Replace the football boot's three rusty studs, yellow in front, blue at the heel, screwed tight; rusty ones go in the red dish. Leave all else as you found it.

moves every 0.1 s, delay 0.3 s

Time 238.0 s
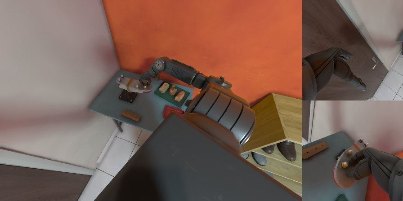C554 R489641386500600499403500526020t513523604i520556605m505555605r492534555l482533550e565590331 L368492203500600500576500435080t513510603i518411604m503411605r489410602l476412586e441486157 E450554

R513499494
R514500513
R512500527
R509500531
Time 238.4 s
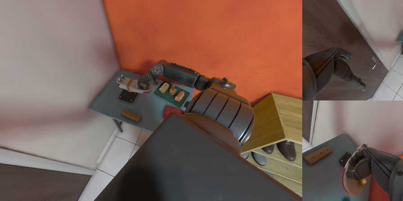C554 R488640378500600500403500526020t512523604i520555605m505555605r492534555l482533550e569590330 L368492203500600500576500435080t513510603i518411604m503411605r489410602l476412586e442486158 E450554

R499500522
R489499509
R483499486
R484499470
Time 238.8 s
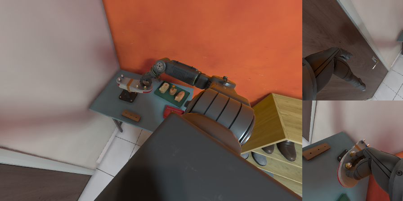C554 R491640385500600500403500526020t513524604i520557606m505556605r492534555l482533550e568589331 L368492203500600500576500435080t513510603i518411604m503411605r489410602l476412586e442486158 E450554

R496499466
R507499473
R513499493
R513499513
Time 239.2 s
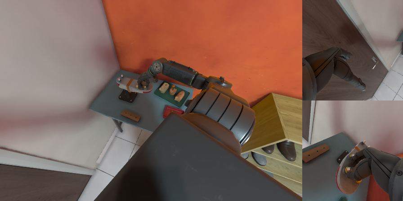C554 R486640382500600500403500526023t510519605i520555605m505555605r492534555l482533550e566590332 L368492203500600500576500435080t513510603i518411604m503411605r489410602l476412586e442486158 E450554

R512499527
R509499531
R500500523
R489500509
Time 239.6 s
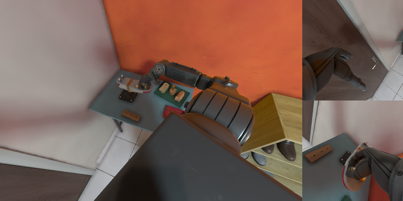C554 R489640380500600500403500526020t513523605i520555605m506557606r492534555l482533550e570588330 L368492203500600500576500435080t513510603i518411604m503411605r489410602l476412586e442486158 E450554

R483499486
R484499469
R496499465
R507499473
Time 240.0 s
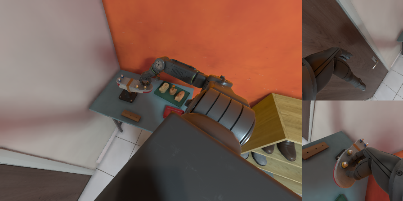C554 R489640387500600500403500526019t513523605i520556605m505555605r492534555l482533550e566589332 L368492203500600500576500435080t513510603i518411604m503411605r489410602l476412586e442486158 E450554

R513499493
R513499513t500501500
R511500527
R508499531
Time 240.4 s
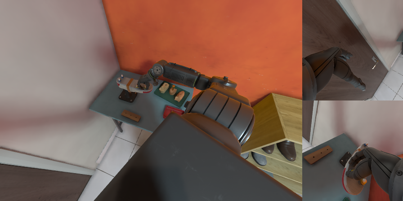C554 R488640378500600500403500526020t513523605i520555605m505555605r492534555l482533550e569589331 L368492203500600500576500435080t513510603i518411604m503411605r489410602l476412586e442486158 E450554

R500500523
R490499509
R484499487
R484499469
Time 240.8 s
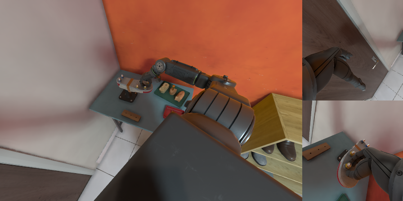C554 R491640385500600500403500526020t513523605i520557606m505556605r492534555l482533550e569588331 L368492203500600500576500435080t513510603i518411604m503411605r489410602l476412586e442486158 E450554

R495499465
R507499473
R513499494t502503499
R514499513t501501500
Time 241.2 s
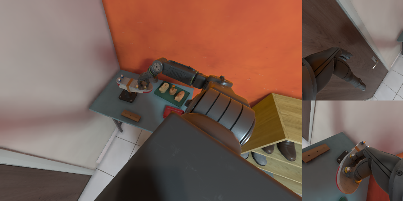C554 R486640382500600500403500526023t509519605i520555605m505555605r492534555l482533550e566589332 L368492203500600500576500435080t513510603i518411604m503411605r489410602l476412586e442486158 E450554

R511500526
R508499531
R499500522
R490500509
